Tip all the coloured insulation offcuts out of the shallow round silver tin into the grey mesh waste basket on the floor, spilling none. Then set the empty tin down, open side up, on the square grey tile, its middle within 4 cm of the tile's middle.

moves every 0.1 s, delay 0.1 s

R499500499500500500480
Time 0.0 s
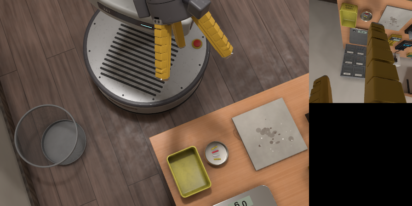C578 R512649299528571435572528563101e472568388

R501501497498497502500
R504502494496492506500
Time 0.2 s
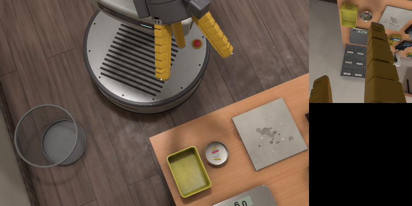C578 R512649299529571435572529563100e472568388

R508503489493486511500
R512504485489480516500
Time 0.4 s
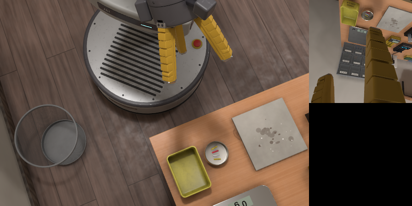C578 R513649297529570435565536567088e473568386

R514505482486477519500
R515505481485476520500
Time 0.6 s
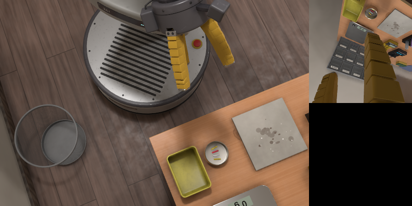C578 R516650294531568434548549573081e474567382

R516505481485476520500
R517506482485476521500
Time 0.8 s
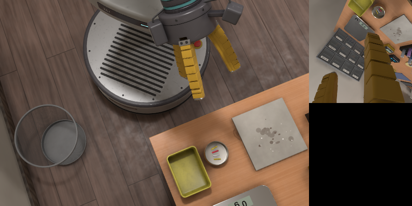C578 R520652289533565432526563573081e477567376

R516505483485477520500
R515504485485480518500
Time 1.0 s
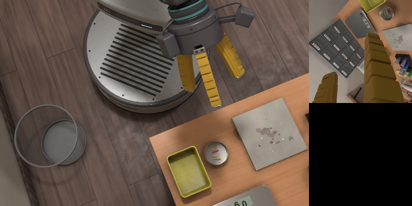C578 R524653285535563431502574568081e480567371

R512504488488484515500
R508503492492489511500
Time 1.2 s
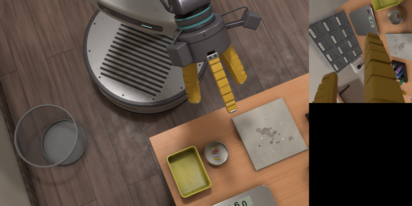C578 R527654282537560429483579559081e482568366

R504501495495494506500
hold
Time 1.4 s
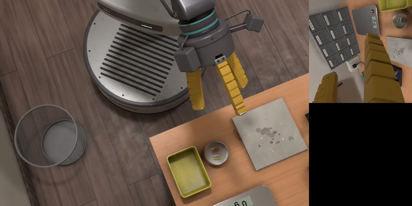C578 R529654281538559429473580553081e484569363

hold
R499499501500500500500
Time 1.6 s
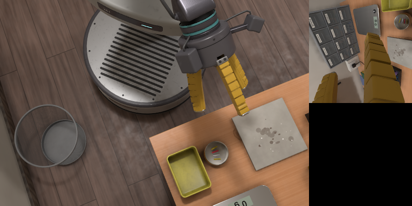C578 R529654281538559429472581552081e485569362

hold
R499501500
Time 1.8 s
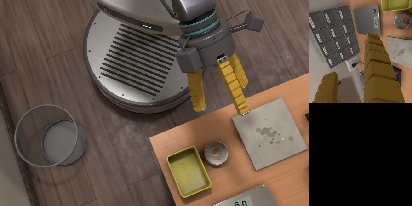C578 R529654281538559429472581552081e484569363

R498504499e500504499
R498509499e500509500
